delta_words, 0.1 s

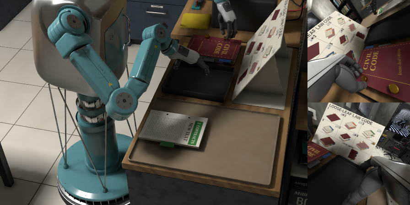R 82 1040 1469, 11 94 31, 94 0 -33, 96, tips 15 -12 123, 21 106 124, 4 106 125. L 251 1084 1779, -1 100 0, -51 -1 86, 25, tips 15 -27 124, 24 -67 125, 6 -67 125. Base. Camera 1143, -3 63 78, 100 5 0

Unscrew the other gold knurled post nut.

R right 0 L left 1 up 8 away 1 open 7t500504500i500497500m500497500 B500500500
